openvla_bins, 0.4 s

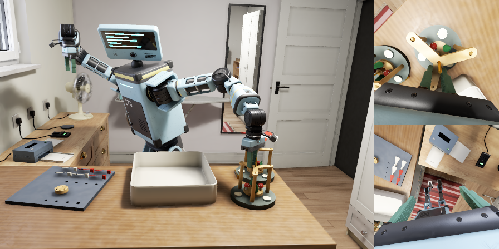R -648 -305 1687, -3 96 26, -58 -23 78, 110. L 281 173 1324, -1 97 25, -70 17 -69, 21. Base. Camera 666, 3 -96 -27

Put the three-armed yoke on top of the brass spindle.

128 128 128 128 128 128 255 127 128 128 128 128 128 0 128 128 128
